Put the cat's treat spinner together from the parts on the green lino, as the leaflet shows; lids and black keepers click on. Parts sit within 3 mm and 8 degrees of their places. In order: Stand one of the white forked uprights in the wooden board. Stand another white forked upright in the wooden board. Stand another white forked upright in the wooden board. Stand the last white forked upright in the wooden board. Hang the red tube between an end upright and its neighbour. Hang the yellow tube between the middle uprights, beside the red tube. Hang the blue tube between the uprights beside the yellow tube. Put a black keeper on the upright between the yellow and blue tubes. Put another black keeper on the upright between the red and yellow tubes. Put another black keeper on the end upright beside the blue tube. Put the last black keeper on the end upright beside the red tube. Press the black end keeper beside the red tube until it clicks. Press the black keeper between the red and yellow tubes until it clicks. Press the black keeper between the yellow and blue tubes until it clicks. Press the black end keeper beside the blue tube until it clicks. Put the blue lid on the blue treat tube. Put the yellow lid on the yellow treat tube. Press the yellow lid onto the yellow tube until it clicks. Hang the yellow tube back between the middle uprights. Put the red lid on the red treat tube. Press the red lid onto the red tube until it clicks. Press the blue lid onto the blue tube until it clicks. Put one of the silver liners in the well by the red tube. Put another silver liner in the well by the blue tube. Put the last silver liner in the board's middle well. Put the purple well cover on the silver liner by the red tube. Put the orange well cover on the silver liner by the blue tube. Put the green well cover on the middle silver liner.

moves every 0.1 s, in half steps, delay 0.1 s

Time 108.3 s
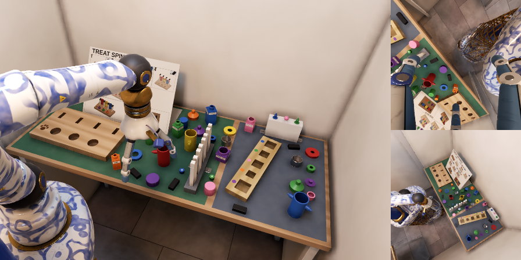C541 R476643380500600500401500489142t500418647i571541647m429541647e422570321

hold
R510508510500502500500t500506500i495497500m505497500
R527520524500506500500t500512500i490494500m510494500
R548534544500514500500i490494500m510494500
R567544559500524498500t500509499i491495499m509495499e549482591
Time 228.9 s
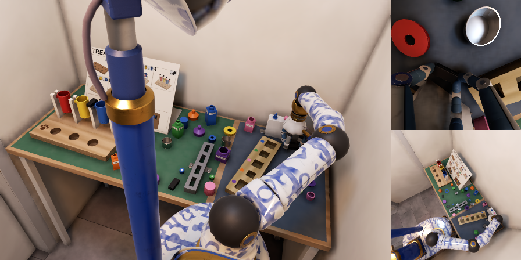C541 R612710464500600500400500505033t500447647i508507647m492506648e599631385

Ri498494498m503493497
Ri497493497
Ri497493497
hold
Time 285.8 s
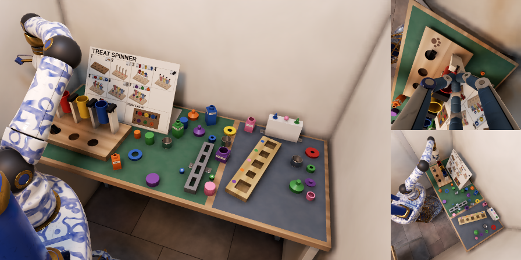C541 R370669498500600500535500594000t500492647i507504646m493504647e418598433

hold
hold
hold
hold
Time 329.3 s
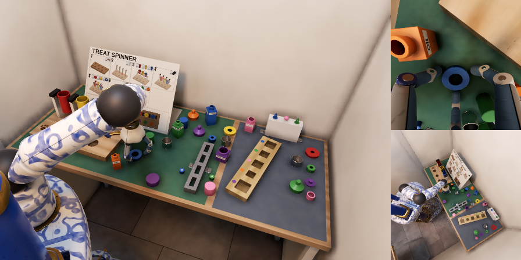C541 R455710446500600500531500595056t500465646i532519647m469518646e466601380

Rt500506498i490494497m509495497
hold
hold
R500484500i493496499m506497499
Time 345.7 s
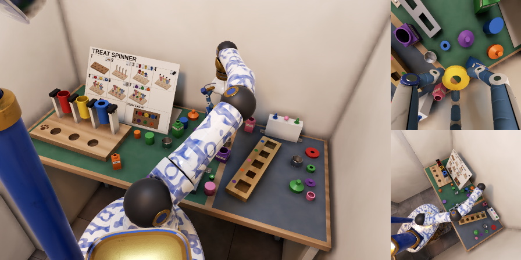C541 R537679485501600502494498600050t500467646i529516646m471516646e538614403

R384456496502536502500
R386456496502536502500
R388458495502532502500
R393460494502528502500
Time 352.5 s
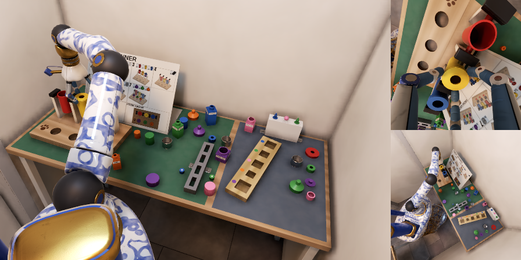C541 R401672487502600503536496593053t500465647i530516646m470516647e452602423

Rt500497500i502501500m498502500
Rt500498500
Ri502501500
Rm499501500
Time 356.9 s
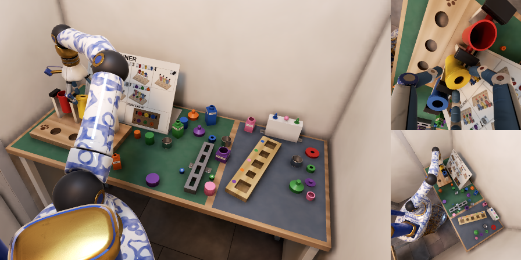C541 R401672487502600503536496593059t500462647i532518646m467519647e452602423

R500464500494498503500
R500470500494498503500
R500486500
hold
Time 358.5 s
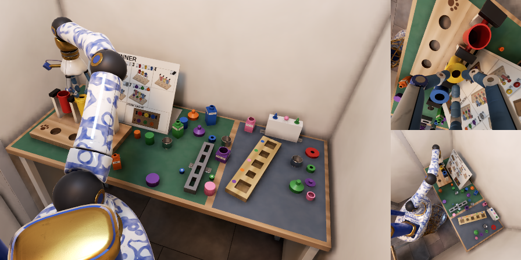C541 R401667487501600500535500594027t500479647i519510646m481511647e451602423

hold
Rm501500500
hold
hold
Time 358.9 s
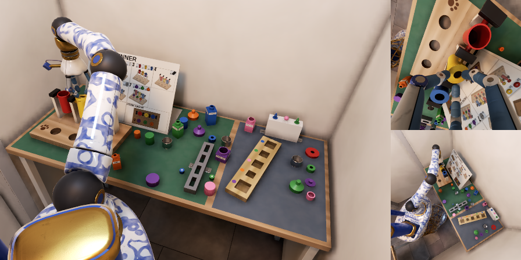C541 R401667487501600500535500594027t500479647i519510646m482511647e451602423

hold
hold
hold
hold
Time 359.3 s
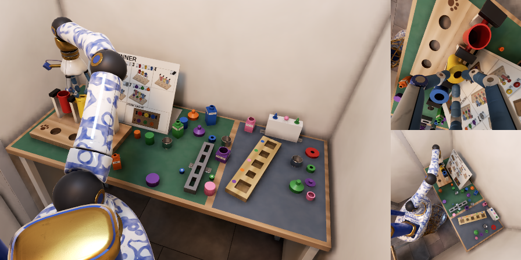C541 R401667487501600500535500594026t500479647i519510646m482511647e451602423

hold
hold
hold
hold
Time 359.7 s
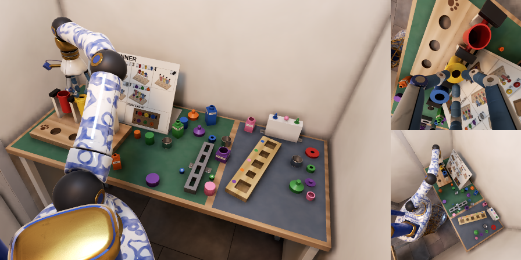C541 R401667487501600500535500594026t500479647i519510646m482511647e451602423

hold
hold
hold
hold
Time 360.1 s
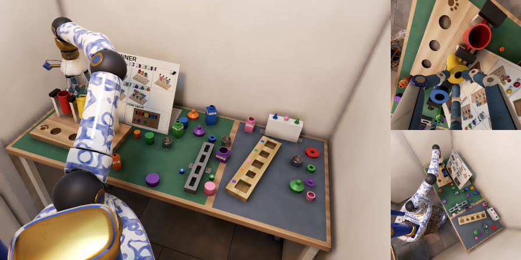C541 R401667487501600500535500594026t500479647i519510646m482511647e451602423

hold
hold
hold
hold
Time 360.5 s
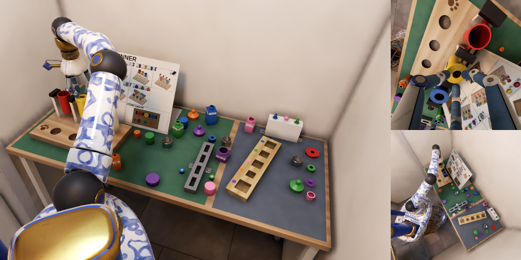C541 R401667487501600500535500594026t500479647i519510646m482511647e451602423

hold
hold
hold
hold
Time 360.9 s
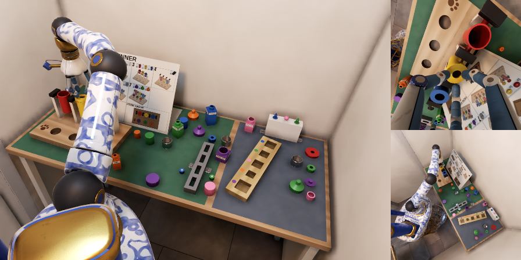C541 R401667487501600500535500594026t500479647i519510646m482511647e451602423

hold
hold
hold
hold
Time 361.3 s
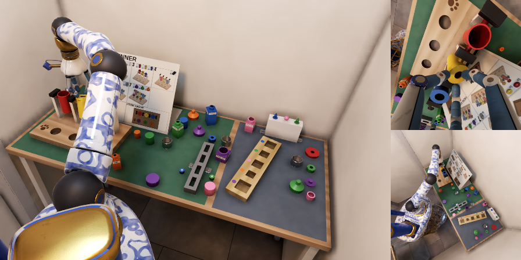C541 R401667487501600500535500594026t500479647i519510646m482511647e451602423

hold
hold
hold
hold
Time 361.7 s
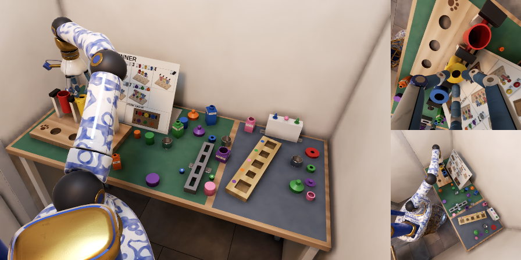C541 R401667487501600500535500594026t500479647i519510646m482511647e451602423

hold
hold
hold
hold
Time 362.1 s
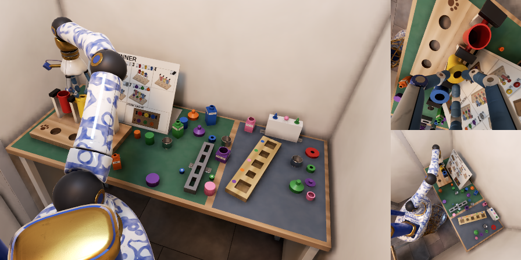C541 R401667487501600500535500594026t500479647i519510646m482511647e451602423

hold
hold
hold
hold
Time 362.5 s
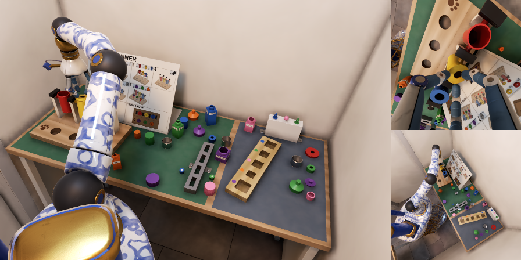C541 R401667487501600500535500594026t500479647i519510646m482511647e451602423

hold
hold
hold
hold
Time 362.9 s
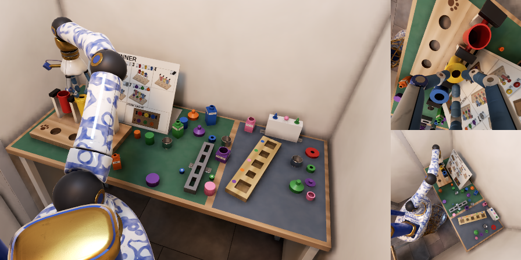C541 R401667487501600500535500594026t500479647i519510646m482511647e451602423

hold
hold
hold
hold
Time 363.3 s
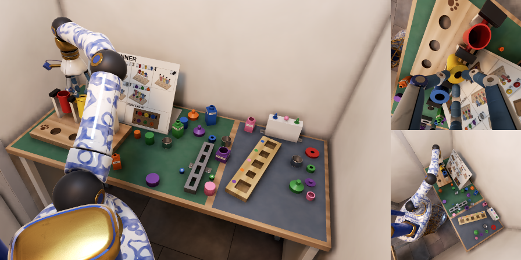C541 R401667487501600500535500594026t500479647i519510646m482511647e451602423

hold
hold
R502506500500500502500
R502512498
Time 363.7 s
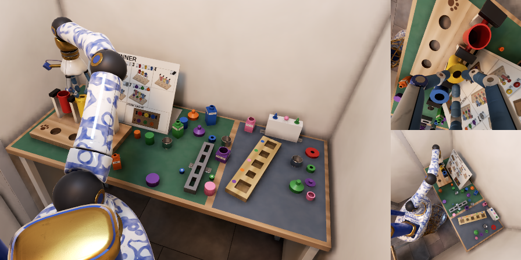C541 R401667487500600500535500594026t500479647i519510646m482511647e451602423

R502512498
R500510500
R500510500
R500510500
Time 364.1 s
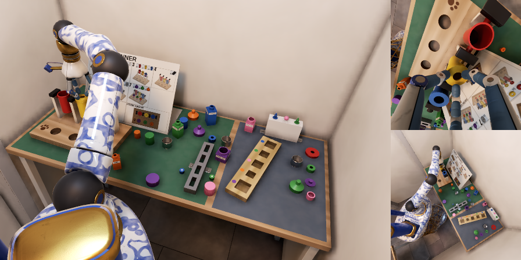C541 R401669486500600500535500594026t500479647i519510646m482511646e452603423

R502508500
R502508502t500501499
Rt500503499m499500501
R500506502t500504498m498501502
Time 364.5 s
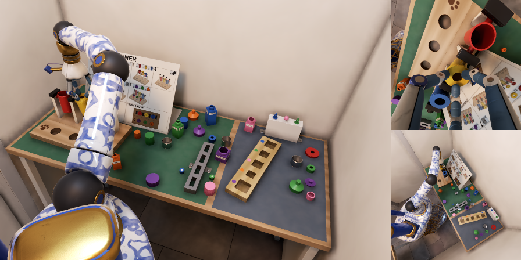C541 R401670486500600500535500594027t500478647i519510646m483510646e452603423

Rt500505498m497501502
Rt500506498m497502503
hold
hold
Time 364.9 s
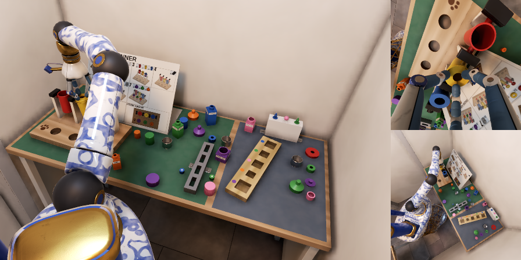C541 R401670486500600500535500594026t500479646i519510646m482511647e452603423

hold
hold
hold
hold
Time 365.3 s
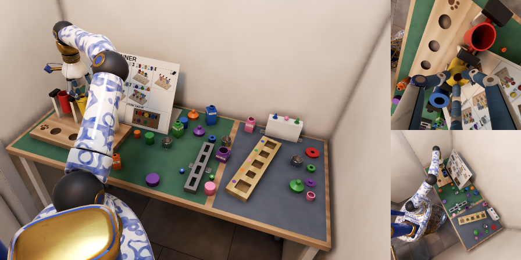C541 R401669486500600500535500594026t500480646i519510646m483512647e452603423

hold
hold
hold
hold
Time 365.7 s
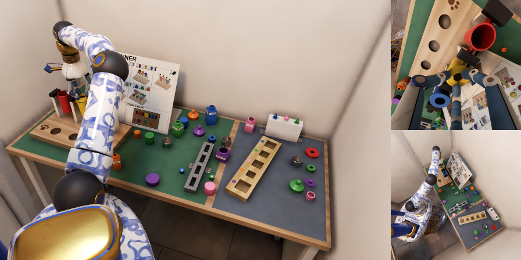C541 R401669486500600500535500594026t500480646i519510646m483512647e452603423

hold
hold
hold
hold
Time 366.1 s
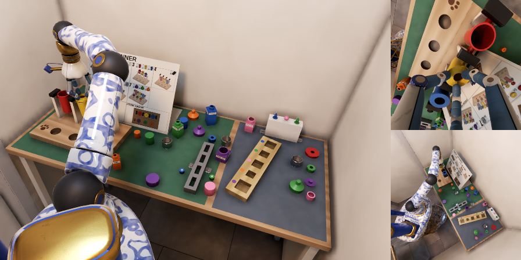C541 R401669486500600500535500594026t500480646i519510646m483512647e452603423

hold
hold
hold
hold
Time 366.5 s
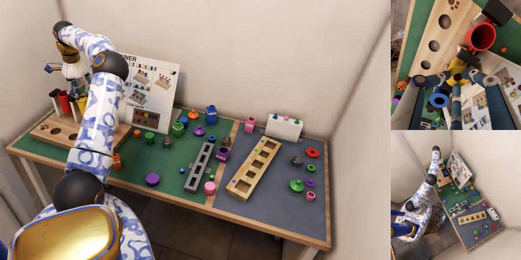C541 R401669486500600500535500594026t500480646i519510646m483512647e452603423

R502512502500502502500
R502514500
R502516498t500499501m499498499
R500514498t500498501m498497498
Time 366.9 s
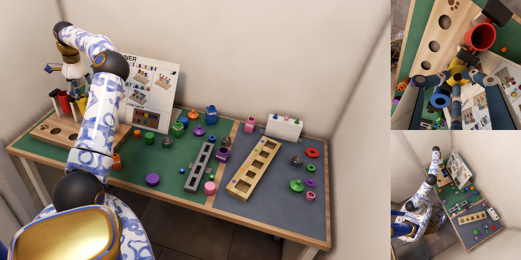C541 R401670486500600500535500594026t500480646i519510646m483512647e452603423

Rm497497498
Rt500501499m496499500
Rt500504499m496501503
Rt500507498i500501502m496503505
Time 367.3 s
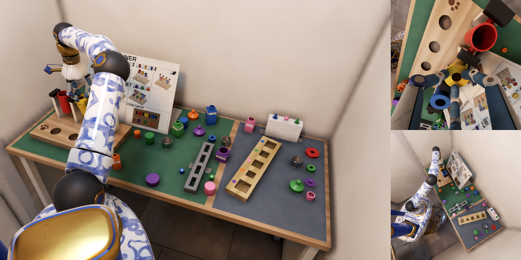C541 R401670485499600500535500594027t500476647i518510646m482509644e453603423

hold
Rt500504499i500500501m499503503
R502512502t500504498i500500499m498503503
Rt500504498m497503503
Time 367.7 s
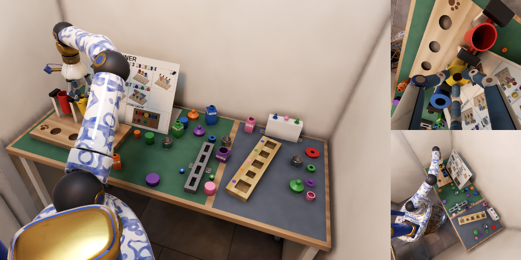C541 R401670485500600501535500594026t500478647i518511647m483510646e453602423

R502512502500494500500t500505497m496503503
R500512502500480500500m494502504
R500512502500468500500m493502503
R500512502498462500500
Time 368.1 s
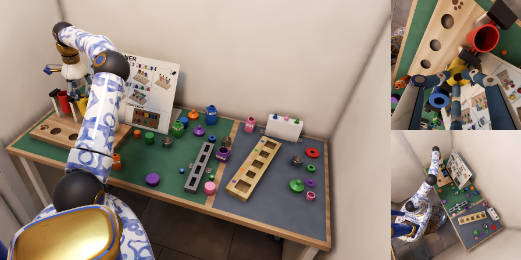C541 R401670485500600501527499596025t500480646i518511646m483511647e453602423

R500512502498460500500
R502512502500460502500
R502512502500462502500
R502512502500466500500
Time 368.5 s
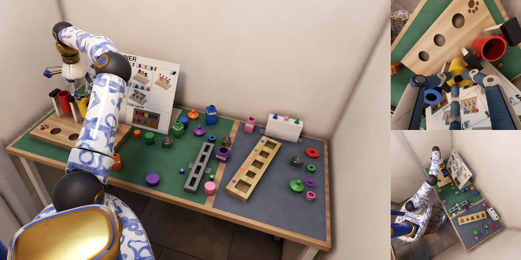C541 R401670485500600500497500600024t500483644i518511646m480509647e454604424

R500512502500472500500t500495503i500499500m502502499
R500510502500484500500t500492505i500498500m503504499
Rt500489506i500496501m505507499
Rt500489505i500498501m503510501
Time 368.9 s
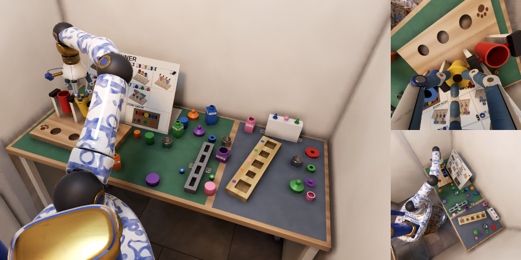C541 R401670485500600500484500599025t500479647i518510646m483508645e454605424

Rt500492503i500500501m500512503
R502508502t500498500i500503501m495511505
hold
R500508500498498500500t500509496i501501500m492491501
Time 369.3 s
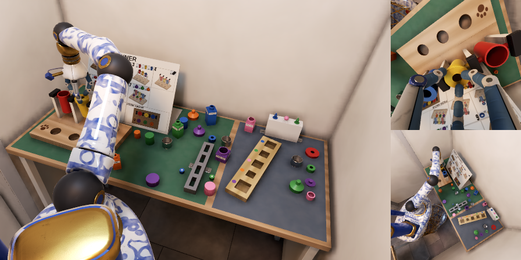C541 R401670485500600501484499599031t500471650i517510647m486517646e454605424

Ri503500500m489484500
Rt500507497i505499500m490484499
Rt500511495i507499501m490484498
Rt500516492i508499501m492483497
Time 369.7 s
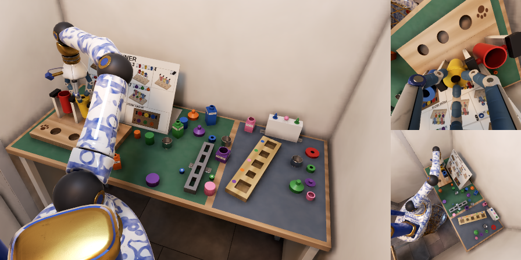C541 R401670485499600500483500599031t500474648i519511646m480509646e454605424

Rt500520491i506499502m495486498
Rt500499501i496500500m506511502
Rt500496504i492500501m508517505
Rt500491506i488499500m507518505
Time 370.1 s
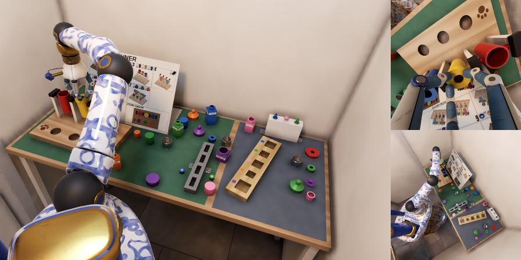C541 R401670485499600500483500599024t500481646i520511647m482506646e454605424

Rm505519504
Rt500495501i494500499m502521502
Rt500502498i504500500m499510500
Rt500504497i512500500m494495498
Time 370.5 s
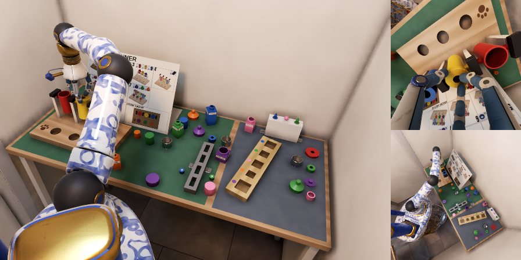C541 R401671485499600500484500599030t500475649i511510646m487526649e455605424

Ri516499500m488485498
Rt500505497i517498499m490484497
Rt500506496i517501500m494482495
Rt500507496i510503502m499481494
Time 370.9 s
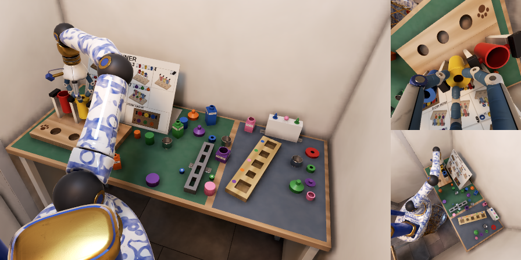C541 R401671485499600500484500599033t500480646i528508645m476508645e455605424

Rt500503499i498504503m504495500
Rt500498502i489502502m506506503
Rt500496503i487500500m505511504
Rt500496502i489498499m503508502
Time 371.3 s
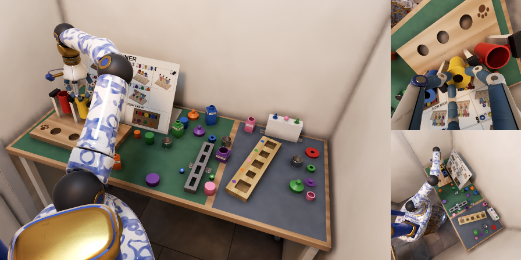C541 R401671485499600500484500599029t500482645i526512648m480505645e455605424

Rt500494503i485496497m503509502
Rt500493502i482495494m503511502
Rt500493502i480494492m503511502
Rt500496501i483494491m501507502
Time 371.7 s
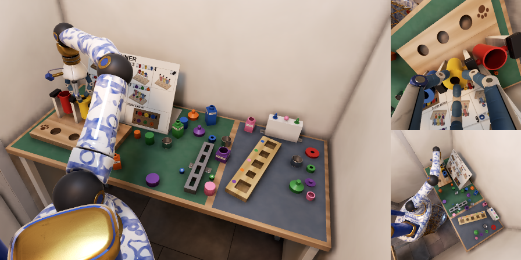C541 R401671485499600500483500599028t500477648i517512648m484514647e454605424

Rt500501500i486493491m498500501
Rt500504499i493493494m496491500
hold
hold
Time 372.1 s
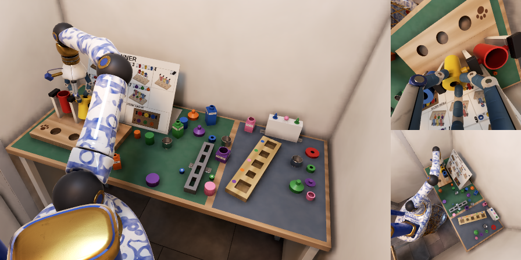C541 R400671486499600500483500599025t500477647i513509644m481513648e454605424

hold
Rt500502500i510503505m503499499
Rt500502499i514504506m507498498
R506502499i516505506m506498499
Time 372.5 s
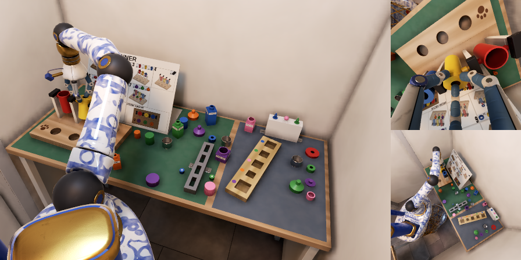C541 R401671485499600500483500599025t500478647i516509646m481510648e454605424

Ri505502502
Ri496499498
Ri492498497
Ri493498497
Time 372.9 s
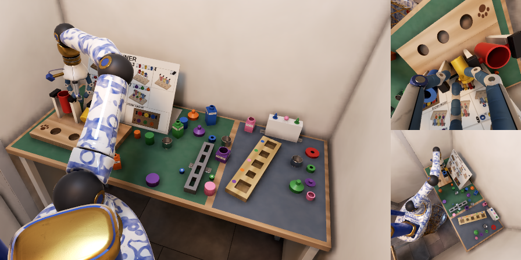C541 R401671485499600500484500599025t500479646i522512648m486508647e455605424

hold
hold
hold
hold
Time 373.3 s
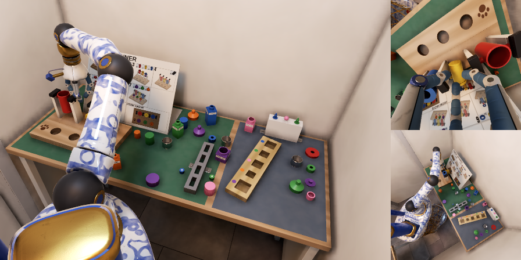C541 R401671485499600500484500599023t500479646i519511647m486508647e455605424

hold
R500498500500502500500
R502484502500512500500
R505472505500526500500
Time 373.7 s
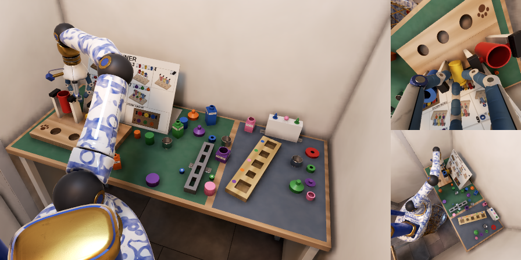C541 R401670486500600500487500599023t500479646i519511647m486508647e454605424

R508470509500542500500
R508476513500552500500
R511478516500556500500
R513480516500552500500
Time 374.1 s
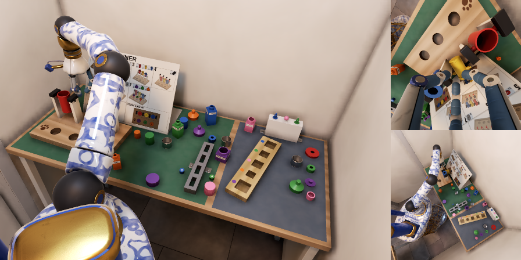C541 R403665488500600500516500599023t500479646i519511647m486508647e453603423

R510488510500534500500
hold
hold
hold
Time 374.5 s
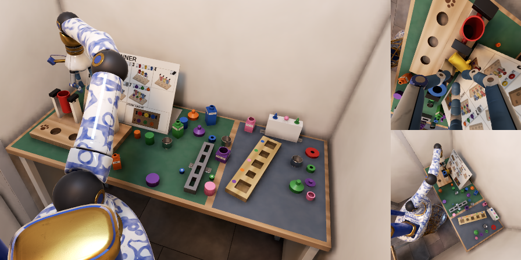C541 R405663489500600500536500593023t500479646i519511647m486508647e451602423

Rt500497500i502501500m498501500
Rt500493502
hold
Rt500493502i502501500m498501500
Rt500493502m498501500
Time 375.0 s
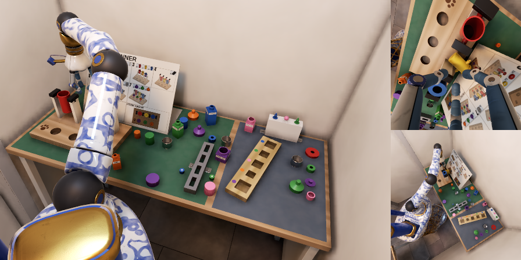C541 R405663489500600500535500594030t500473648i521512647m484509647e451602423

Rt500493501i502501499
Rt500493501i502501500m498501500
Rt500493501i503502500m498501500
Rt500493501i503502501
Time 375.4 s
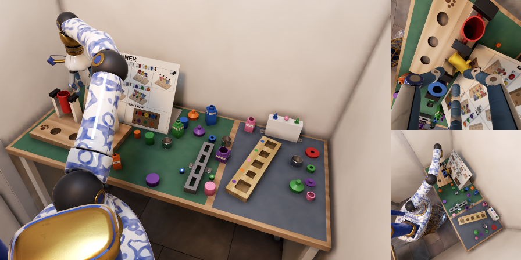C541 R405663489500600500535500594039t500464650i523513646m482510647e451602423

Rt500493501m498501500
Rt500493500i503502500
Rt500493501m498501500
Rt500493500i503502500
